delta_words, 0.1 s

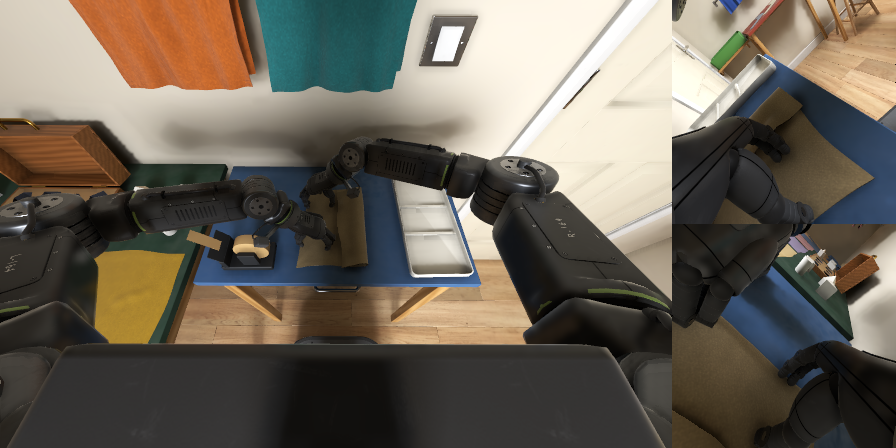R -48 523 393, 0 100 0, -100 0 4, 55, tips 13 6 105, 20 73 106, 5 73 105, -8 33 56, -18 33 50. L -56 523 261, -1 100 0, -100 -1 4, 54, tips 12 -6 105, 20 -72 105, 5 -72 105, -8 -33 55, -18 -33 50. Base. Head 0 58. Camera 1336, 0 85 53, 100 0 0

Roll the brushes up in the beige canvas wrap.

R down 2 open 1t500499500i500500500m500501500r500500500l500500500 L down 2 open 1t500500500i500500500m500500500l500500500 B500500500
